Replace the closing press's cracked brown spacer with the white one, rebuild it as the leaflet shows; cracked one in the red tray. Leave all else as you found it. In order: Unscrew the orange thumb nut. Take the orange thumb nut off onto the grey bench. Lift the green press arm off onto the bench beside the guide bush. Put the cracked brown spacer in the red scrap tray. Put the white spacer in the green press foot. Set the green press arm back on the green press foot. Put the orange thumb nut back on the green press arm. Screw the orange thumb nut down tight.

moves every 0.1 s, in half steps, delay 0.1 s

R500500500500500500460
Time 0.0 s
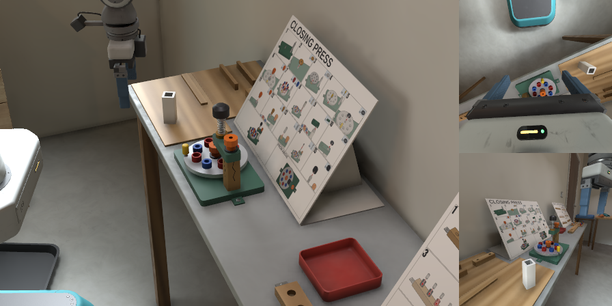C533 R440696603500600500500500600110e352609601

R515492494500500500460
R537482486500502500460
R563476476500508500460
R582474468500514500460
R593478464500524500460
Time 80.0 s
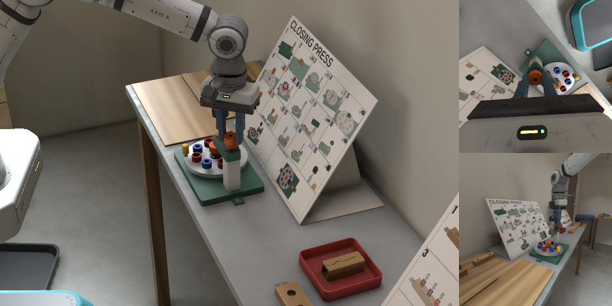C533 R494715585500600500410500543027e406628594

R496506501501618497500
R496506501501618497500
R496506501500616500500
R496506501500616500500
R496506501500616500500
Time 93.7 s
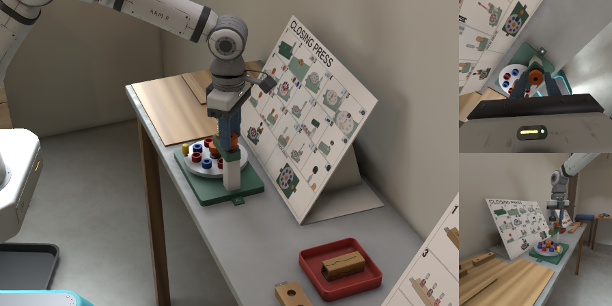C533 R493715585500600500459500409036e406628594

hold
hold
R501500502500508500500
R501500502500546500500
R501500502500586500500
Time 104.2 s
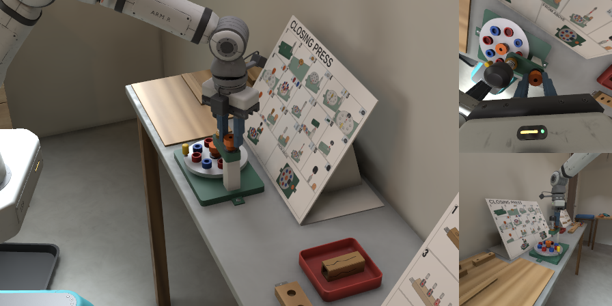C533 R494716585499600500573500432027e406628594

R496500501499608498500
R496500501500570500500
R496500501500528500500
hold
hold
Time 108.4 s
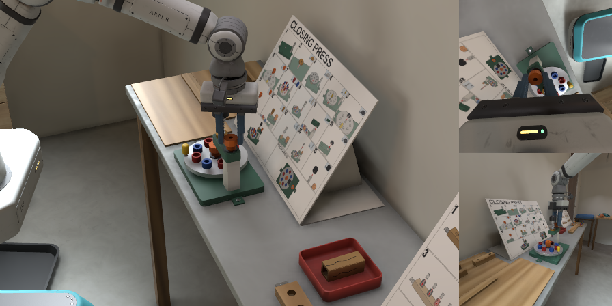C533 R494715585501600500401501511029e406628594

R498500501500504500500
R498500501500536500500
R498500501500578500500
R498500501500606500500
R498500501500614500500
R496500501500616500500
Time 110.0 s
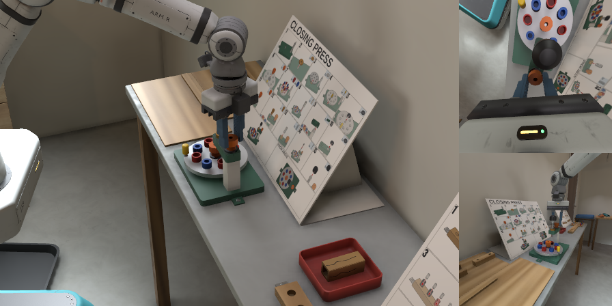C533 R494716585500600499583500556029e406628594

R498500505502616499500
R498500505502616499500
R498500505501616497500
R498500505501616497500
R500500504501614497500
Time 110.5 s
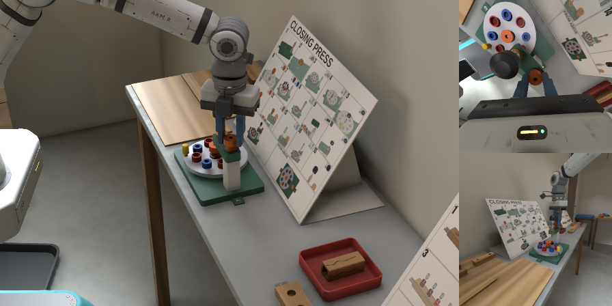C533 R493716585499600499592501461029e406628594

R500500504501580497500
R500500504501538497510
hold
hold
R499500503500502500500
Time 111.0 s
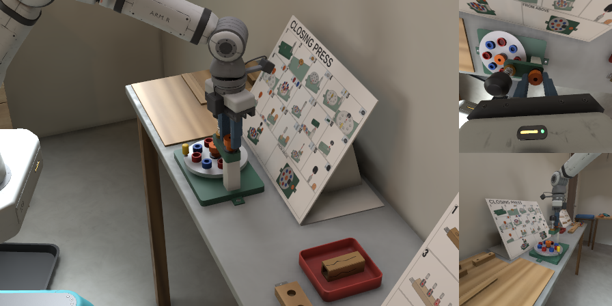C533 R493716585500600500558500418032e406628594

hold
hold
hold
R500472500
R500442500
R500412500
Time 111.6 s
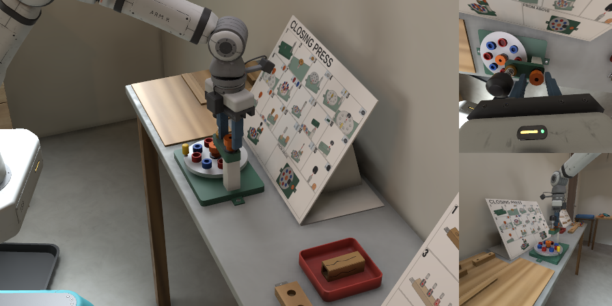C533 R493714585499600500557500418039e406628594

R497402497
R483406483
R461420466500500500521
R445448452
R440472450
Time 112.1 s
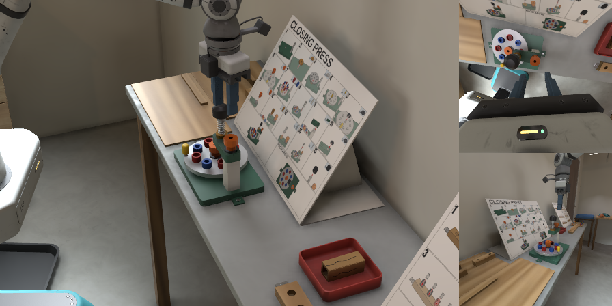C533 R491694583500600500557500418039e398623594

R452490459
R467494470
R483498485
hold
hold
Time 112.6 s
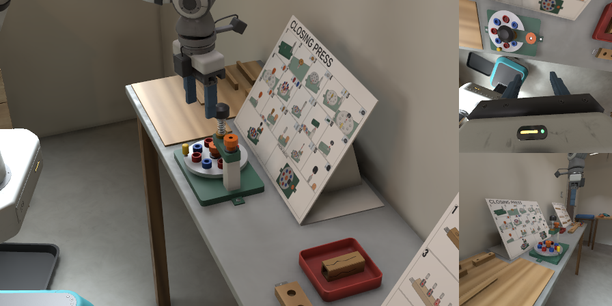C533 R479688573500600500557500418060e389619592

hold
hold
hold
hold
hold
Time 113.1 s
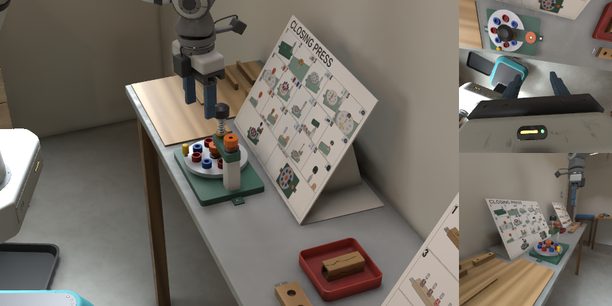C533 R479688573500600500557500418060e389619592

hold
hold
hold
hold
hold
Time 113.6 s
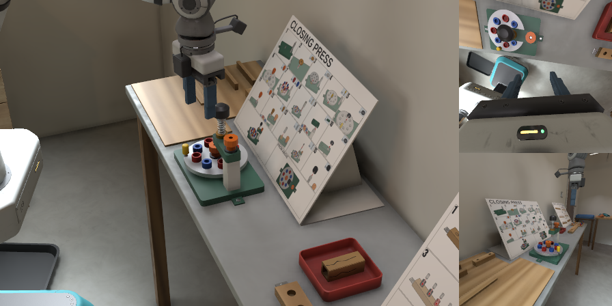C533 R479688573500600500557500418060e389619592

done
